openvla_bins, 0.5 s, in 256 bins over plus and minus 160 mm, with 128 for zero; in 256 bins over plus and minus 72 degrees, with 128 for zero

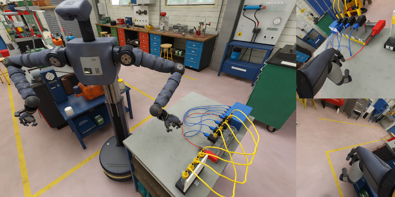R -827 197 957, 7 87 49, -99 1 13, 17, tips 17 25 106, 17 69 108, 6 43 74, -10 40 66, -21 40 59. L 169 207 881, 12 83 54, -93 28 -23, 16, tips 17 -25 106, 17 -69 108, 6 -43 75, -10 -40 66, -21 -39 59. Base. Camera 807, -4 -81 -59

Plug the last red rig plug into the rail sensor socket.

128 128 128 128 128 128 44 128 128 128 128 128 128 128 128 128 128 128 128 128 128 128 93 111 146 130 150 141 43 128 128 128 128 128 128 128 128 128 128 128 128 128 128 128 128 128 128
